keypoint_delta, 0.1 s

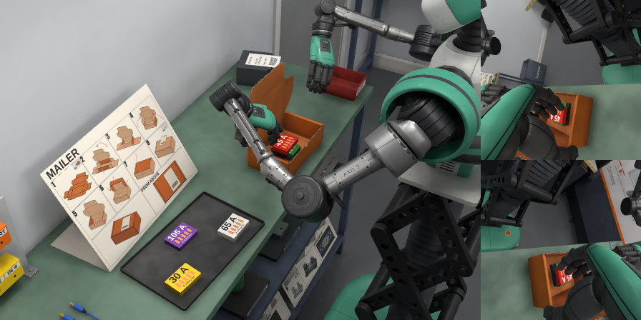R 224 998 1527, -30 96 -2, 21 4 -98, 58, tips 15 11 124, 21 83 125, 4 84 125, -13 84 122, -28 86 109. L 43 998 1240, -11 95 28, -97 -5 -23, 58, tips 15 -10 124, 21 -83 125, 4 -83 126, -13 -84 122, -27 -86 109. Base. Camera 2043, 0 65 76, 100 1 0

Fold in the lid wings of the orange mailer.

R466504510497500495502501505t500500500i500501500m500501500r500500500l500501500 L476503526493499502502502499t500501500i500500500r500500500l500500500
